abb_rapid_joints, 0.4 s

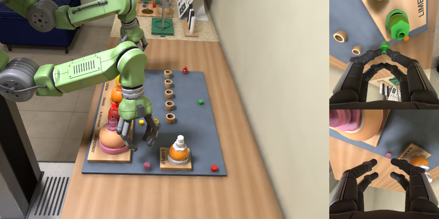R joints 0 -19 63 67 30 -129 15, 498 -270 977, 12 -28 -95, 90 44 -1, 30, tips 18 -23 147, 18 23 147, -18 23 147, -18 -23 147. L joints -5 -35 77 69 26 -126 14, 467 239 994, 18 29 -94, -86 51 -1, 7, tips 19 11 147, 18 -12 147, -18 -5 146, -18 6 145. Torso joints 809. Base. Camera 519 -843 1604, 6 76 -65, 100 -3 6
T_ROB_R: MoveAbsJ [0.2,-19.2,63.1,67.4,29.9,-129.5,15.2], vmax, fine, tool0;
T_ROB_R: g_MoveTo 30.2;
T_ROB_R: Set_thumb [18.2,-23.0,146.6];
T_ROB_R: Set_index [18.4,23.2,146.7];
T_ROB_R: Set_middle [-18.4,22.9,146.5];
T_ROB_R: Set_ring [-18.4,-22.6,146.5];
T_ROB_L: MoveAbsJ [-5.2,-34.7,76.6,69.0,26.4,-126.2,14.4], vmax, fine, tool0;
T_ROB_L: g_MoveTo 6.9;
T_ROB_L: Set_thumb [18.8,11.1,146.5];
T_ROB_L: Set_index [18.4,-11.8,147.2];
T_ROB_L: Set_middle [-18.4,-5.5,145.6];
T_ROB_L: Set_ring [-18.4,6.5,145.4];
Set_torso [809.1];
Set_base [0.0,0.0,0.0];

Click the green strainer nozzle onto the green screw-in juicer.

T_ROB_R: MoveAbsJ [1.7,-14.5,54.6,64.4,20.6,-114.8,3.8], vmax, fine, tool0;
T_ROB_R: g_MoveTo 30.3;
T_ROB_R: Set_thumb [18.2,-23.1,146.5];
T_ROB_R: Set_index [18.4,23.3,146.7];
T_ROB_R: Set_middle [-18.4,23.4,146.5];
T_ROB_R: Set_ring [-18.4,-22.7,146.5];
T_ROB_L: MoveAbsJ [-9.7,-44.0,87.9,70.1,34.7,-142.7,41.7], vmax, fine, tool0;
T_ROB_L: g_MoveTo 0.0;
T_ROB_L: Set_thumb [18.9,4.8,144.2];
T_ROB_L: Set_index [18.4,0.3,142.3];
T_ROB_L: Set_middle [-18.4,2.3,142.1];
T_ROB_L: Set_ring [-18.4,-1.3,141.9];
